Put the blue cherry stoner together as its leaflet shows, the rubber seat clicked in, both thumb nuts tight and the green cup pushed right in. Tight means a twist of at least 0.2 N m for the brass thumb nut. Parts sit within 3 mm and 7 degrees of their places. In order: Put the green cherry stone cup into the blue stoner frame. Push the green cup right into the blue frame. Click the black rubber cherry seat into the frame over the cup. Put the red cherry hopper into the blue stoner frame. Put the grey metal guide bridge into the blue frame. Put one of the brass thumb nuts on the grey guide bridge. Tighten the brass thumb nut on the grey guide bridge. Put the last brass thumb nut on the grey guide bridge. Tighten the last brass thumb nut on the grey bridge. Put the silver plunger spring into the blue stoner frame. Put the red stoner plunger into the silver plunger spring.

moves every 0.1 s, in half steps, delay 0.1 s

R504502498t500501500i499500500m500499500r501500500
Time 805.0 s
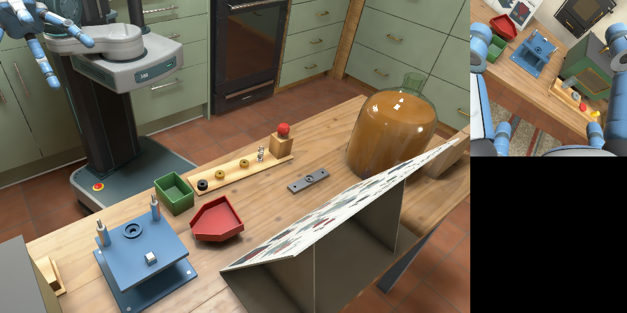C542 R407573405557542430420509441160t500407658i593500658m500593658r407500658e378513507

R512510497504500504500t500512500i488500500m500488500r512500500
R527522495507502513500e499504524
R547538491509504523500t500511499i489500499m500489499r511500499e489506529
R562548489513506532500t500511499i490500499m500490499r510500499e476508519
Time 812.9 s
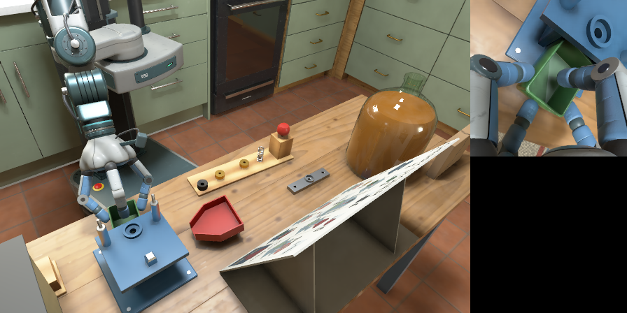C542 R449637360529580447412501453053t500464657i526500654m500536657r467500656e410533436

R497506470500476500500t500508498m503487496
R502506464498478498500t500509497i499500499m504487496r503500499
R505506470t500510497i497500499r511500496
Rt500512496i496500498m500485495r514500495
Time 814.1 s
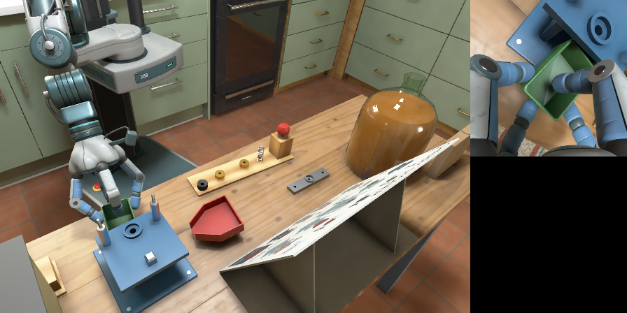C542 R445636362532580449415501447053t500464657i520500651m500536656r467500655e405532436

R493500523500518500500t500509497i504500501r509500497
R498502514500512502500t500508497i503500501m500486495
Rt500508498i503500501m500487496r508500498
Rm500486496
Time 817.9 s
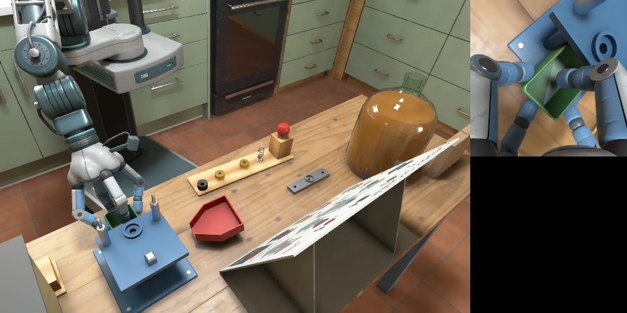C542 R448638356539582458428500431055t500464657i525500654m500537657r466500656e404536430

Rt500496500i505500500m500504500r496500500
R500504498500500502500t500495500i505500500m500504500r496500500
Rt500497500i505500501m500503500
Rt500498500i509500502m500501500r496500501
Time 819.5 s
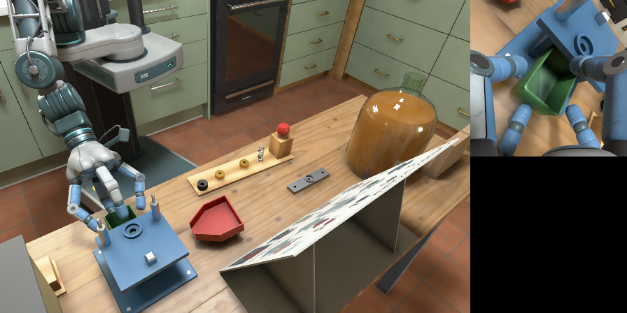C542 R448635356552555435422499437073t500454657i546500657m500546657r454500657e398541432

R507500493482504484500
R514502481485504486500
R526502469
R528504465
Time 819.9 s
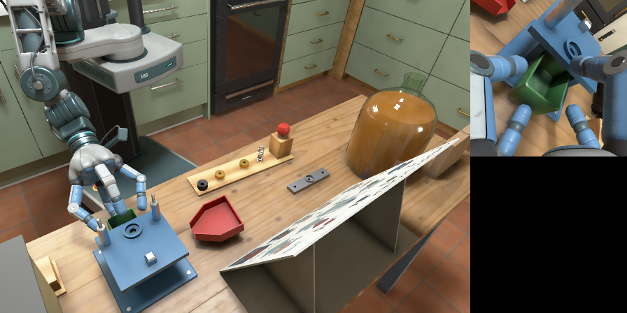C542 R450634353555543428421500439073t500454657i546500657m500546657r454500657e399546429

R523504474
R512504485500500500500
R507502493
hold
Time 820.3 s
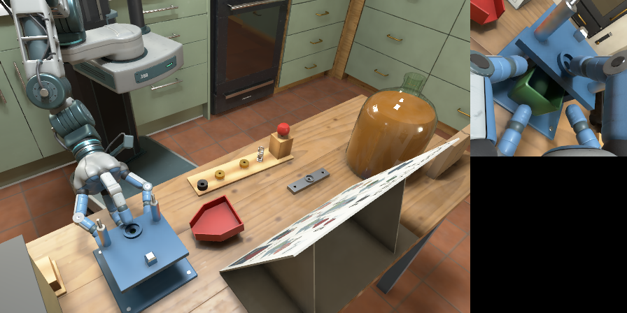C542 R453634349555543428421500439073t500454657i546500657m500546657r453500657e401547427

hold
R491502511e475494521
R479498528500500502500
R475478545505500513500
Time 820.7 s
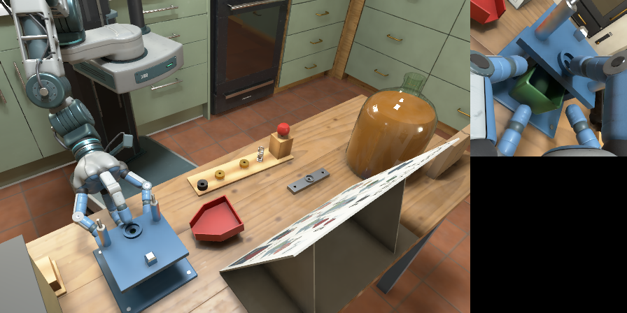C542 R450633353554544428421499439073t500454657i546500657m500546657r453500657e399546429

R486456555509498529500
R509442565513494550500
R532438574515492562500t500506500i495500500m500495500r505500500
R560446575515488562500t500512500i489500500m500489500r511500500
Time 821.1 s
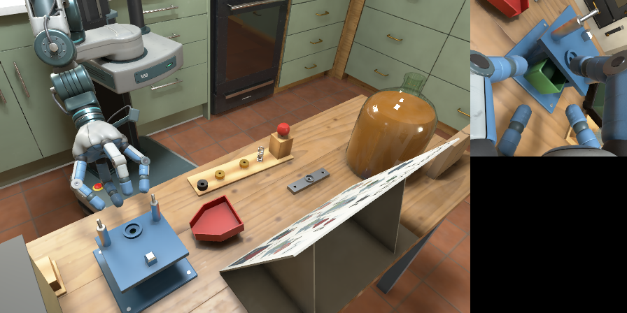C542 R451623366542563435427481435071t500455657i545500657m500545657r455500657e404527446

R581460571514484554500t500512500i489500500m500489500r511500500
R595476565523476545500t500501500i496500500m500497500r504500500
R606492560534470538500t500506499i491500498m500491498r509500498
R605510550544468539500t500503500i496500500m500496500r504500500
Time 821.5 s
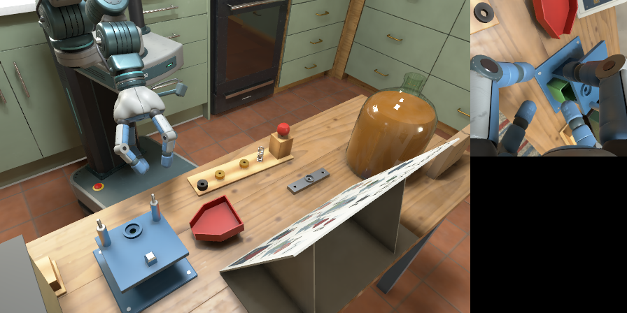C542 R469617380528583452447472420052t500464657i535500657m500535657r464500657e416521452

R600528541548470542500
R583540529548472540500t500506498i491500498m500492498r509500498e586542447
R562548519544476535500t500500501i501500500m500501500r499500500
R533546508535482528500t500505499i492500498m500493498r508500498
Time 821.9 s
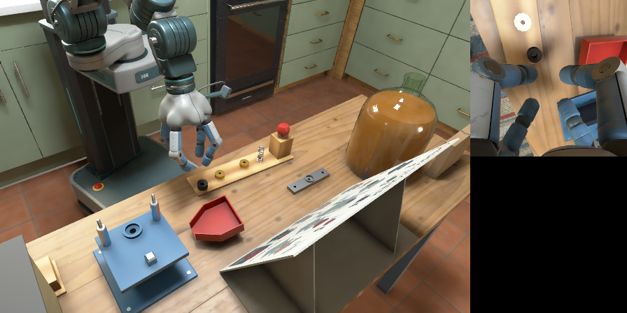C542 R485624388509599487470490405039t500470656i528500656m500529656r471500656e436530440

R520542502528488519500t500498501i504500502m500503502r497500502
R508526501515494510500
R502510498506498505500t500497501
hold
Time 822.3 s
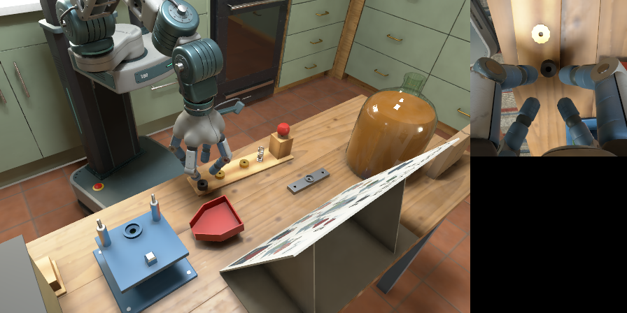C542 R487630389500600500476500403043t500469657i532500658m500531657r469500658e443536434

hold
R502504496m500501500r499500500
R504512498
R506528501
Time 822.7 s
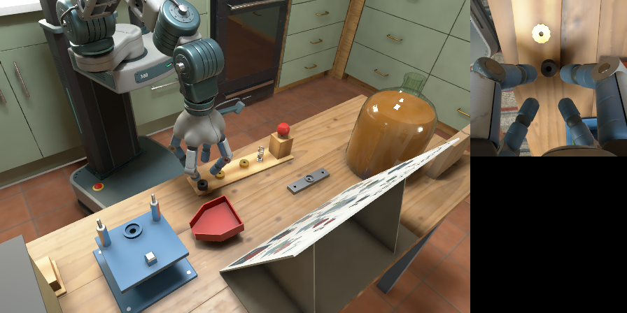C542 R487630389500600500476500403044t500468658i532500658m500532658r468500658e444536434

R506546501
R506556499
R504554498t500502499i497500499m500497499r503500499
R502544498t500505498i492500497m500492497r508500497
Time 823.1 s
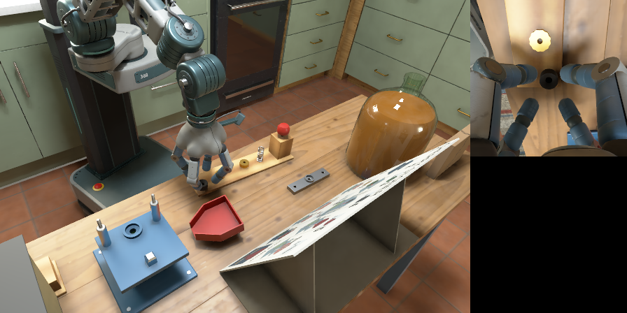C542 R488640390499600500476500403044t500469657i532500658m500532657r469500658e447540432

R502530498t500501499i497500499m500498499r502500499
R502516498t500503499i494500498m500495498r506500498
Rt500506498i491500497m500492497r509500497
Rt500507498i490500496m500489496r511500496
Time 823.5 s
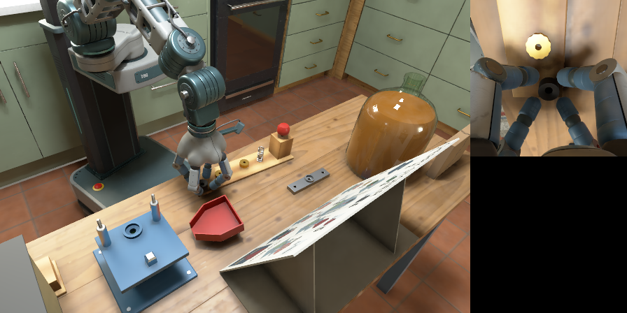C542 R488644390499600500476500403029t500475655i522500654m500523654r478500654e447542431

Rt500505502i496500503m500496503r504500503
Rt500506503i507500504m500502504r493500504
Rt500507502i508500503m500509503
Rt500498499i499500499m500500499r502500499
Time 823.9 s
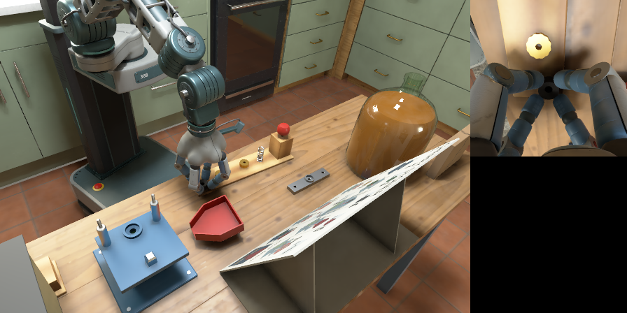C542 R488643390500600500476500403024t500481658i525500658m500524657r475500658e447542431

Rt500499497i490500496m500492496r510500496
Rt500504497i483500495m500484495r517500495
Rt500508497i485500495m500485495r514500495
Rt500505499i491500497m500491498r509500497
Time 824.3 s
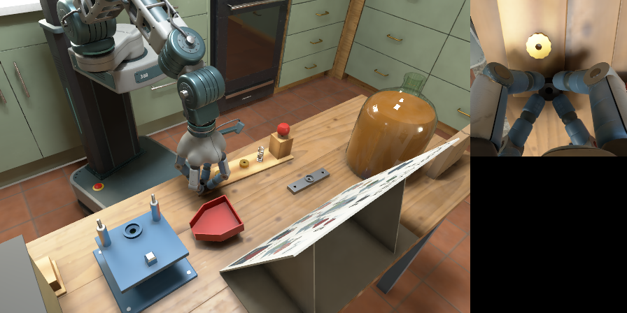C542 R488644390500600500476500403020t500481656i520500657m500520656r481500657e447542431

Rr509500496
Ri491500496m500491496
hold
hold
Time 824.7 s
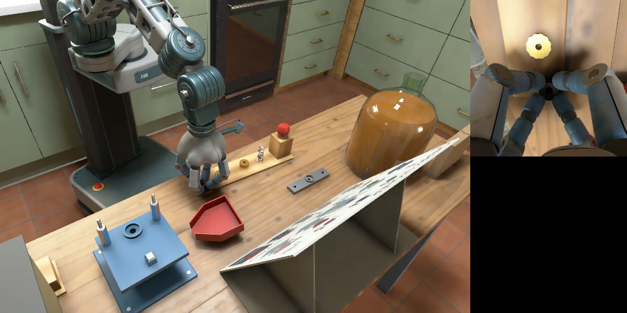C542 R488644390500600500476500403020t500481656i520500657m500520657r480500657e447542431

R502486498
R500466498498498498500
R496446498489498493500
R492434497477496487500
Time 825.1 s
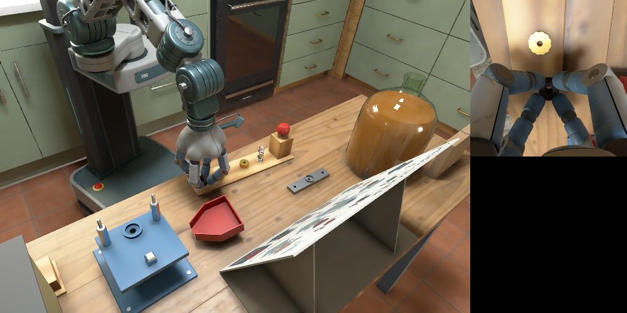C542 R488635389503600494477495403020t500481656i520500657m500520657r480500657e444537434

R488426499462494482500
R480424498450492478500
R470420497444490476500
R464414494444488478500
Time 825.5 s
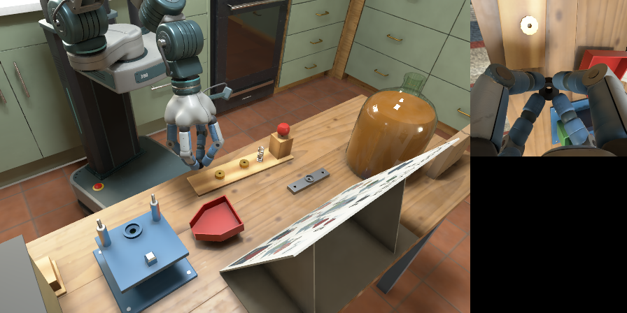C542 R484620388518592465480468407020t500481656i520500657m500520657r480500657e429523449

R461410492448488482500t500504499
R459412489455490489500
R461424490464492494500t500505498i490500495m500489495r511500495
R469440490476494497500t500506497i488500494m500488494r512500494
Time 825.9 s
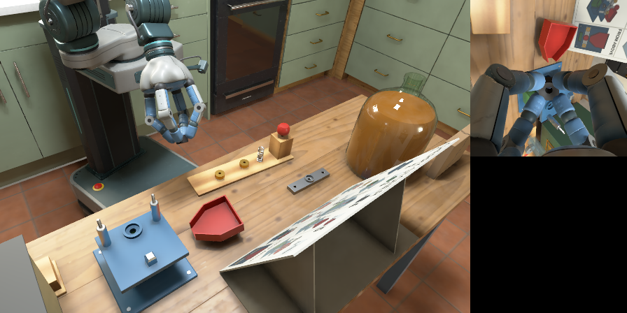C542 R475601386530573439482441421020t500481657i520500657m500520657r480500657e412516463

R485468492488496501500i487500494m500487494r514500494
R497492494496500502500t500505498i489500495m500489495r511500495
Rt500503499i491500496m500491496r509500496
hold
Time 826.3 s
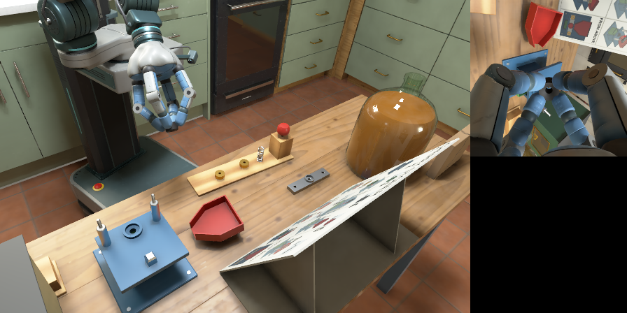C542 R473596385530570435483437424020t500481657i520500657m500520657r481500657e409515465

hold
Rt500504498 B504500497
B515500488
B529499475
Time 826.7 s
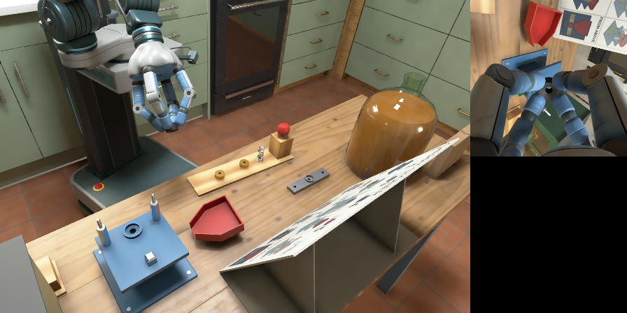C542 R473596381529570434482437425020t500481656i520500657m500520657r481500657e410515463

B542499464
R502504496 B552498455
B556497452
R500504496 B555497454
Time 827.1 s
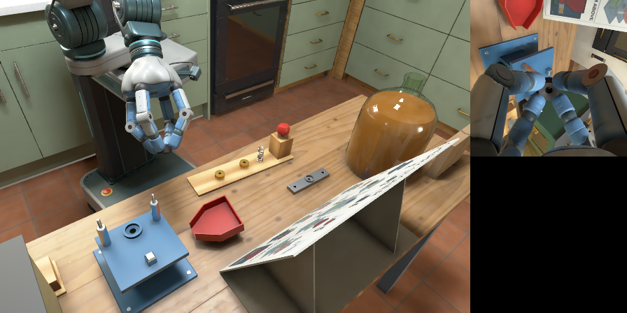C542 R471596361521570432473437427020t500481656i520500657m500520657r481500657e419515449

B549498462
B539499471
B526499481
R502500500 B511500492
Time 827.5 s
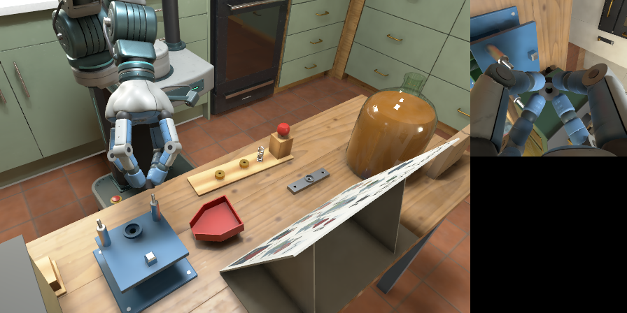C542 R468597343514570430466437430020t500481656i520500657m500520657r481500657e425515436

hold
R502500502
hold
hold
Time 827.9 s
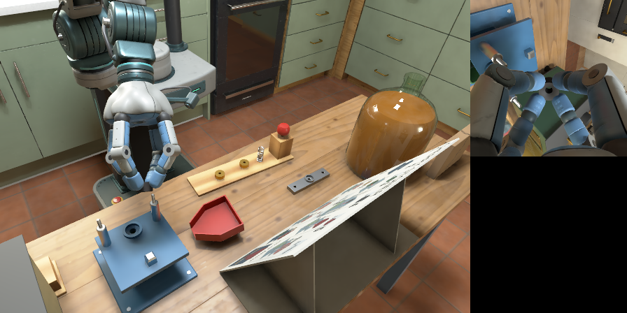C542 R469596343514570430466437430020t500481656i520500657m500520657r481500657e425515436

hold
R488502497508496503500
R476504495517492506500
R467514492528488505500i490499496m499490495r510499495
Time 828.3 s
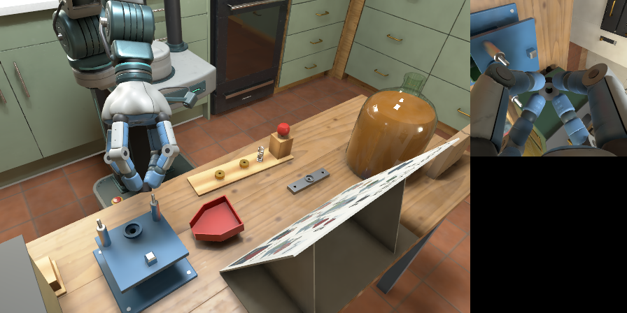C542 R466596344514574434469440426020t500481656i520500657m500520657r481500657e424515436

R471528493536484504500i491499496r509499496
R475542491546482503500i490499496r510499496
R481554492548480501500t500505498i489499495m499488494r511499495
R487568492538484500500t500506497i488499494m499487493r513499494
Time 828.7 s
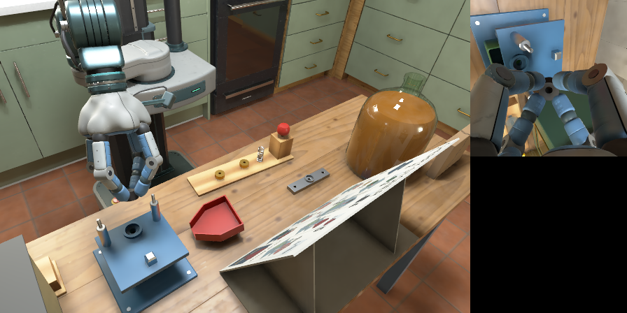C542 R461604343519590461480465409020t500481656i520500657m500520657r481500657e423517426

R489576495526490501500i487499494r513499493
R494570497t500505498i489499495m499489495r511499495
R500556498504498498500t500503499i491499496m499491496r509499496
R502532498i491499496m499490496r510499496
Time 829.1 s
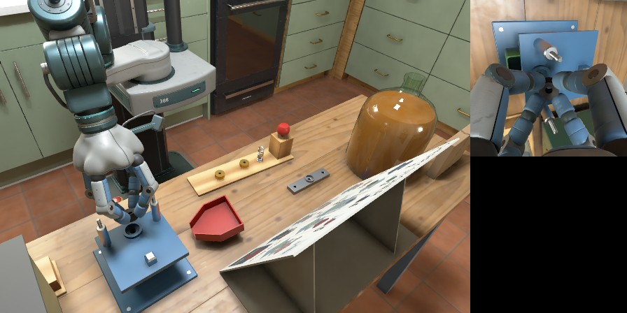C542 R459618343521594473485476404020t500481656i520500657m500520656r481500657e425522417

R500514498500500500500t500504498i490499495m499489495r511499495
Ri491499497m499491496r509499496
Ri491499496r509499495
Ri491499496r510499496
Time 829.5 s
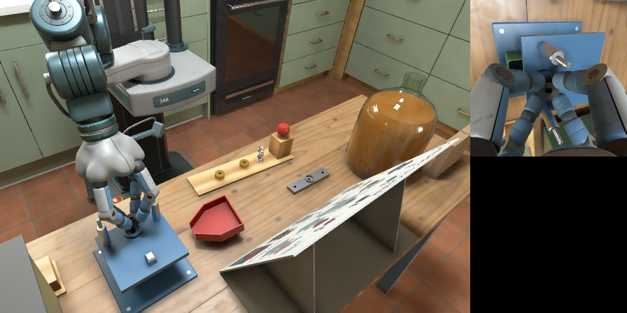C542 R459619343521594473485476404020t500481656i520500657m500520657r480500657e425522416

Ri491499496r510499496
hold
R500512496
R497520494
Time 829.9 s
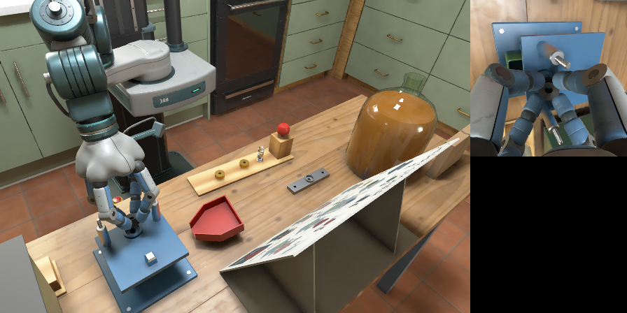C542 R459620343521594473485476404020t500480656i520500657m500520657r480500657e425522416

R497522494
R498518498
R500510502
R498506504502500502500
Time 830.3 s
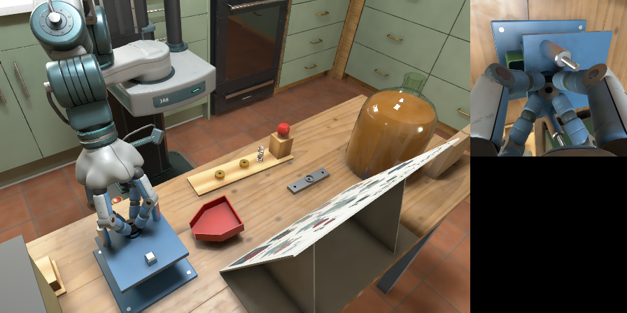C542 R458623343521594473485476404020t500480656i520500657m500520657r480500657e425523414

R500504498513500511500t500503499i491499496m499490495r510499495
R505504492526500521500i491499496m499490495r510499495
R507508489533500528500t500504499i489499495m499489495r511499495
R507508489533500528500i489499495m499490495r510499495
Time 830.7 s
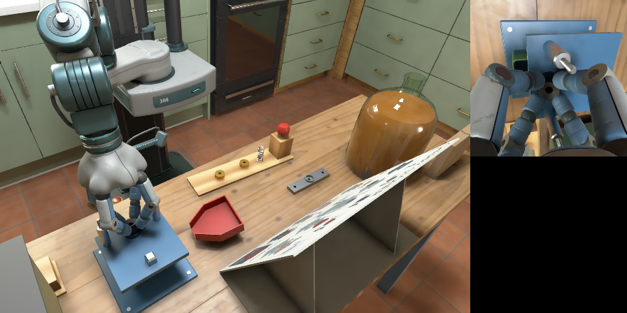C542 R459623343509599487487489401021t500480657i520500657m500520657r480500657e431526408

R507508491524502519500t500505497i488499494m499488494r512499494
R505508492515502512500t500506497i487499493m499487493r513499493
Ri486499493m499486493r514499493
Rt500503499i490499496m499491496r509499496
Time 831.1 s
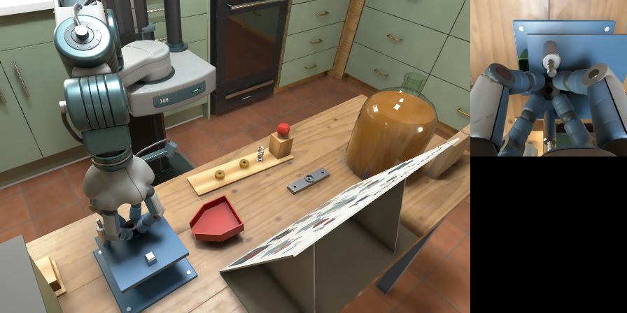C542 R459624342500600500487500401020t500481656i520500657m500520656r481500657e438530401

R502502496i491499496m499491496r510499496
Ri491499496m499491496r510499496
Ri490499496m499491496r510499496
Ri490499496m499491496r510499495
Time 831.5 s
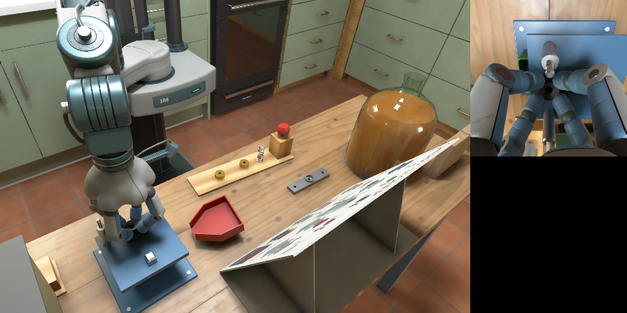C542 R459624342500600500487500401021t500480657i520500657m500520657r480500657e438530401

Ri490498496m499491496r510498495
R502504496i490498495m499491496r510498495
Ri490498495m499491496r510498495
Ri490498495m499491496r510498495
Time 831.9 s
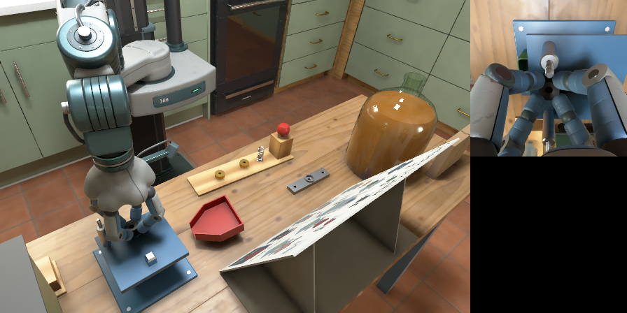C542 R459624342500600500487500401021t500480657i520500657m500520657r480500657e438530401

R502502496i491498496m499491496r510498495
Ri491498496m499491496r510498495
Ri491498496m499491496r510498495
Rt500502499i495499498m500496498r505499498
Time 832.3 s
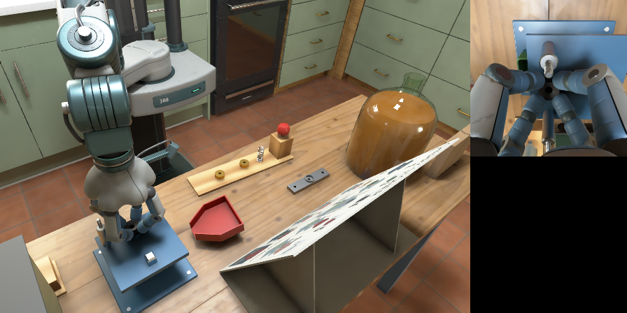C542 R459624342500600500487500401021t500480657i520500657m500520657r480500657e438530401

R502504496t500501500i499500500m500501500r500500501
R500500496t500498500i502500500m500502500r498500500
R500492496t500495500i504500500m500504500r496500500
R502484496t500493500i507500500m500506500r493500499
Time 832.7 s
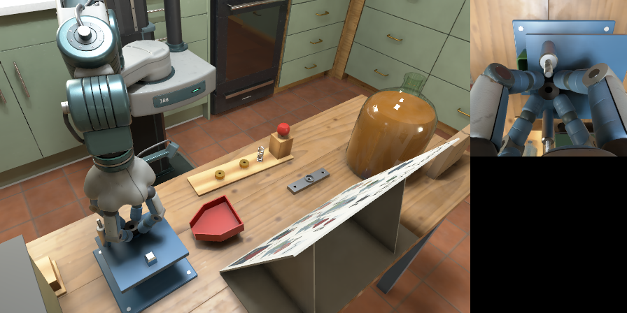C542 R459623341500600500487500401025t500478657i522500657m500522657r478500658e438530401

R502484496t500494501
R502488496t500508501i495500500m500495501r505500500
Rt500511500i489500500m500489500r511500500
R500500498t500505498i491500497m500492498r508500498
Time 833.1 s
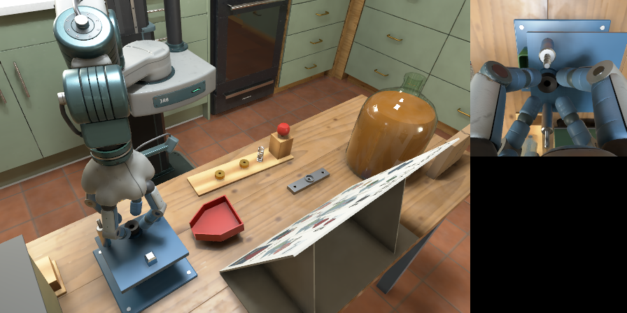C542 R460620341500600500487500401018t500482658i520500658m500519657r480500657e438529402

Rt500504500i496500500m500496500r503500500
R500504498t500505498i494500497m500494497r506500497
R502506498t500512495i484500492m500484492r516500492
R502510496t500502499i498500499m500498499r502500499
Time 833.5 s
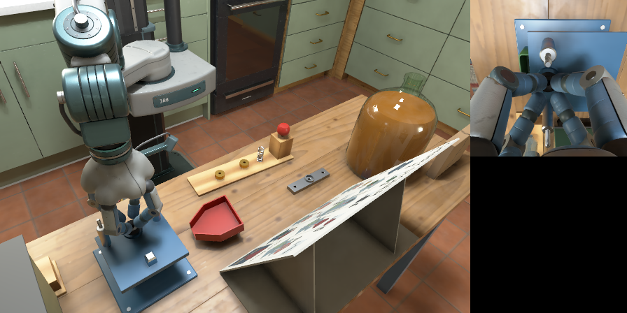C542 R459620341500600500487500401005t500488655i512500654m500512654r487500654e437529402

R502514496t500504498i492500497m500492497r507500497e485498512
R502516496t500496502i505500503m500505503r495500503
R500518498t500498501i502500501m500502501r498500501
R500520498t500499501i499500500m500499500r501500500
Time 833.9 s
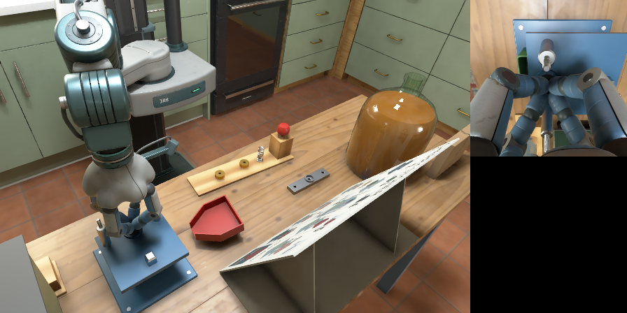C542 R460622341500600500487500401007t500488655i513500655m500514656r487500655e437530401

Rt500503499i493500496m500492496r506500497
Rt500505497i489500494m500489494r510500495
Rt500504498
Rr507500496
R500512498
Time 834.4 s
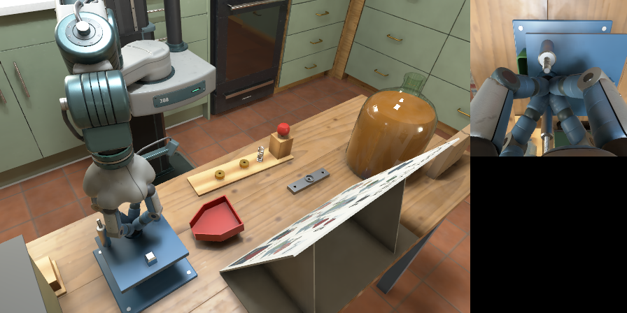C542 R460622341500600500487500401004t500490654i512500655m500512655r489500653e437531401

R500496498t500500501i495500497m500495497r502500498
R500472498t500493503i504500501m500504501r494500502
R504438498t500488503i511500503m500511503r488500504
R514416502498498500500i511500503m500511503
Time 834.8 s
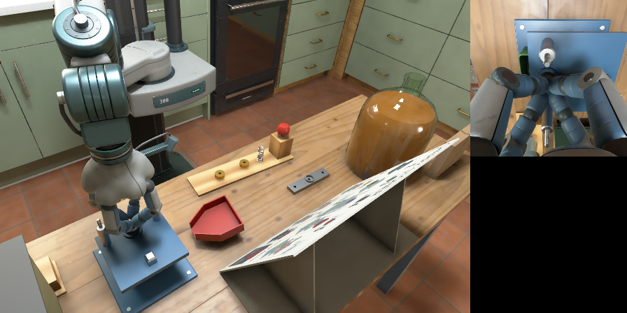C542 R460616341500600500487500401013t500483656i515500656m500516656r484500655e437529403

R542418517489490495500r492500502
R570432538479480492500t500494501i507500501m500507501r493500501
R590464558471472489500t500483500i517500500m500517500r483500500
R598500563471468489500t500475500i527500500m500527500r473500500
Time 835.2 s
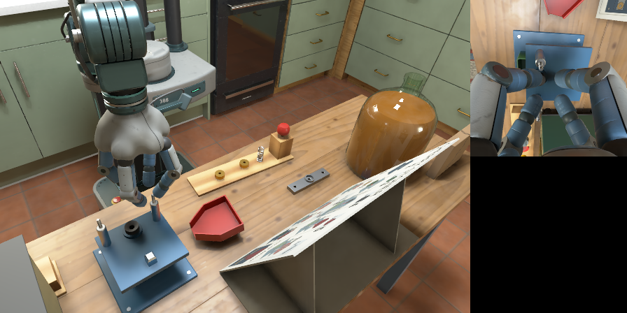C542 R475602350508598483502483401046t500467658i532500658m500532658r468500658e437520416

R598534555491466491500t500470500i535500500m500535500r465500500
R596558543513464495500t500471500i531500500m500531500r469500500
R584578523528466501500m500520499e542534450
R566584507532470502500i510500499
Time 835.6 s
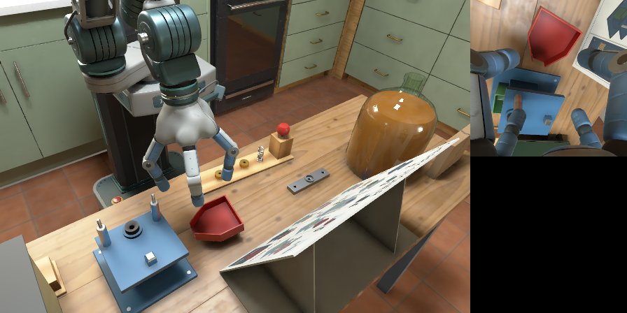C542 R492611358513599492523489403109t500436658i564500658m500564658r436500658e444523414

R543576497526478501500
R527564489516486500500
R513538491508494499500
hold
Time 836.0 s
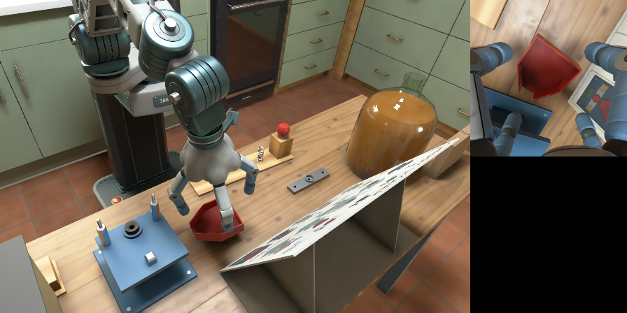C542 R499624358512599506534502406115t500433658i568500657m500567657r433500658e452531403

hold
hold
hold
R502522496
R502540498500498500500
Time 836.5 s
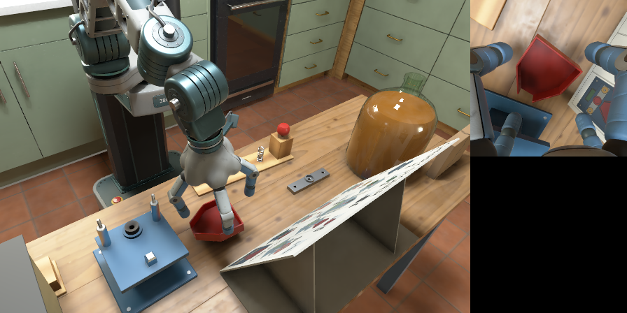C542 R498625358513599506534502406115t500433658i568500657m500567657r433500658e452532402

R502556498
R502560496i499500500m500499500r501500500
R500554498500498500500t500504500i493500500m500493500r506500500
R500542498t500500499i499500500m500499500r500500499
